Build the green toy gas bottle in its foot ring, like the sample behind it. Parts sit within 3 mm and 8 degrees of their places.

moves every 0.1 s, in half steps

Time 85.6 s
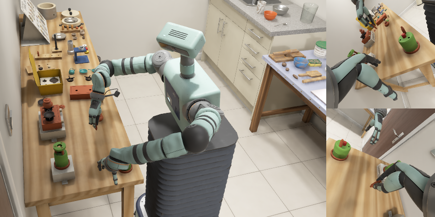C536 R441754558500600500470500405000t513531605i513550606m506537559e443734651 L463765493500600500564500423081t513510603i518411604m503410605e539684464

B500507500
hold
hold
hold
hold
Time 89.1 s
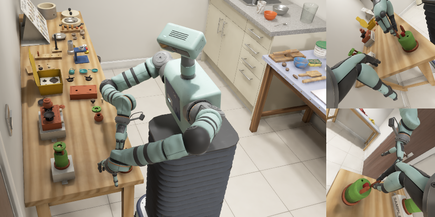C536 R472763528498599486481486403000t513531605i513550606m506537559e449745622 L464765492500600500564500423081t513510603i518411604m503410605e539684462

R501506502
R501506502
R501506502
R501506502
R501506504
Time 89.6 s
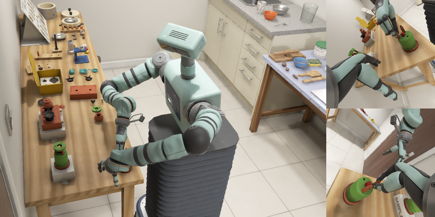C536 R472765528499599486481486403000t513531605i513550606m506537559e449747622 L464765492500600500564500423081t513510603i518411604m503410605e539684462

hold
R501498502
hold
hold
Rt500504499i500496498m500500499
Rt500501500i500499500
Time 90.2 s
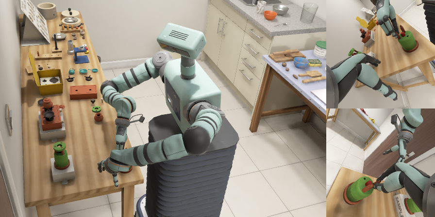C536 R472766528498599486481486403000t513531605i513550606m506537559e449747623 L464765492500600500564500423081t513510603i518411604m503410605e539684462

Rt500499500i500501500m500500501
Rt500499500i500501500m500500501
Rt500498500i500502500
Rt500498500i500503500
Rt500494500i499505500
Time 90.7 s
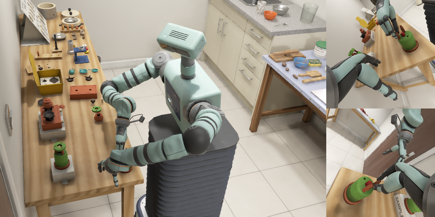C536 R472766528498599486481486403004t512528605i513553606m506537560e449747623 L464765492500600500564500423081t513510603i518411604m503410605e539684462

Rt500494500i499505500m500500501
Ri500503499m500500502
hold
hold
Rm499500501
R501494502
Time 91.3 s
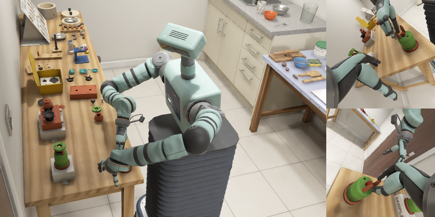C536 R472766529498599486481486403011t512523605i513556605m506537562e449747623 L464765492500600500564500423081t513510603i518411604m503410605e539684462

R501476502
R499456506
R485438521500502500500e482464508
R466432537502504499500e477456525
R445452555506510499500e478462548
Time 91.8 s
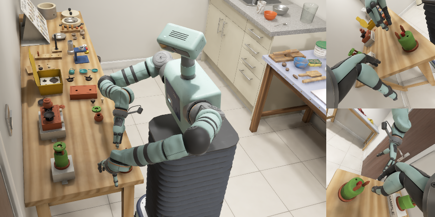C536 R468754532499599487480487403011t512523605i513556605m505537562e445739625 L464765492500600500564500423081t513510603i518411604m503410605e539684462

R434478568509514498500
R428496575509514498500
R426502575507514498500
R427504573507514498500
R429504573508514500500
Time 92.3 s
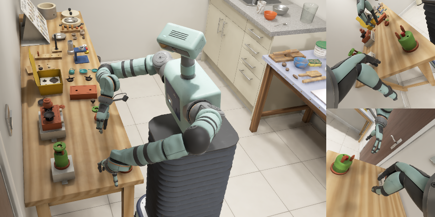C536 R448752552499600494467494406011t512523605i513556605m505537562e443735645 L464765492500600500564500423081t513510603i518411604m503410605e539684462

R431504572508514500500e510496562
R434502566507512498500e509498554
R448502553506510499500e508496541
R464500537504508501500
R483496520502504500500
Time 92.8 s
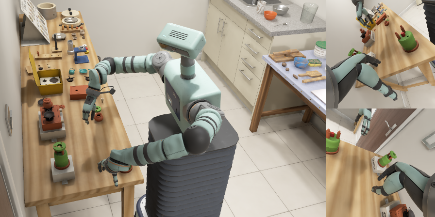C536 R432753567500600499458499409011t512523605i513556605m505537562e445733659 L464764492500600500564500423081t513510603i518411604m503410605e539684462

R496498507
R502498500
hold
hold
hold
B500499500
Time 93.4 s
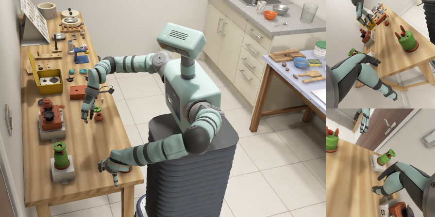C536 R432754568500600500457500410011t512523605i513556605m505537562e446733659 L464765492500600500564500423081t513510603i518411604m503410605e539684462

B500494500
B500488500
R501498506500500500500 B501481500
B501475500
B501469501
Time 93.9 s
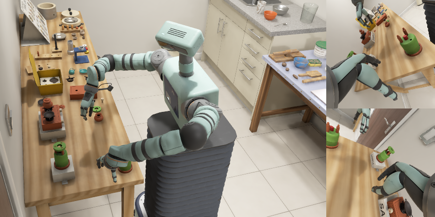C536 R429754575500600500457500410011t512523605i513556605m505537562e443733667 L461765499500600500564500423081t513510603i518411604m503410605e536684470

B501463501
B501457501
B501452500
B501448500
B501443501
